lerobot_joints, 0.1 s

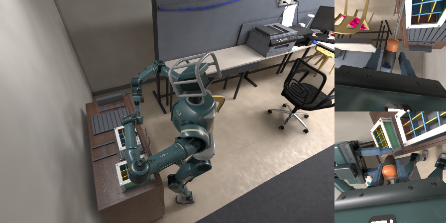R joints 96 46 -83 115 116 -61 56, 390 -30 1115, -3 66 -75, 17 -73 -66, 29. L joints 105 42 -98 117 -63 44 -24, 390 -6 1095, 0 -71 -70, 100 0 0, 46. Torso joints 419. Base. Camera 141 758 1975, 4 -69 -72, -100 -6 -1
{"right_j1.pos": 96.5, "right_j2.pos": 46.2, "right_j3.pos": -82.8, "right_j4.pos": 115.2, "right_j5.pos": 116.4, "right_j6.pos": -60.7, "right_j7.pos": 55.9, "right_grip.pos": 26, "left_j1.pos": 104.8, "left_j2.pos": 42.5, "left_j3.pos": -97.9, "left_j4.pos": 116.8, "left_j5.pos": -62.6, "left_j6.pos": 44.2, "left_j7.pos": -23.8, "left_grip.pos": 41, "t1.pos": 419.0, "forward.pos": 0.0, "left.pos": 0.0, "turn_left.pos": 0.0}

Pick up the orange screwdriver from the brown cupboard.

{"right_j1.pos": 96.5, "right_j2.pos": 46.2, "right_j3.pos": -82.8, "right_j4.pos": 115.2, "right_j5.pos": 116.4, "right_j6.pos": -60.6, "right_j7.pos": 56.0, "right_grip.pos": 0, "left_j1.pos": 105.7, "left_j2.pos": 45.3, "left_j3.pos": -96.2, "left_j4.pos": 117.3, "left_j5.pos": -60.2, "left_j6.pos": 47.0, "left_j7.pos": -25.5, "left_grip.pos": 41, "t1.pos": 419.1, "forward.pos": 0.0, "left.pos": -0.1, "turn_left.pos": 0.0}
